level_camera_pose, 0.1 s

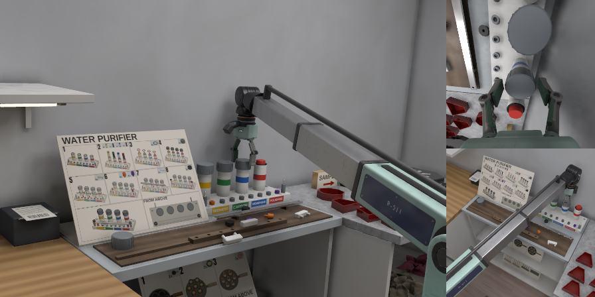R 92 352 1786, 0 100 0, -76 0 65, 66. Base. Camera 495, 1 17 99, 100 -6 0
R523588697500600500424500565066 B500500500

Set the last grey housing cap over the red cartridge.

R521581693500600500421500562066
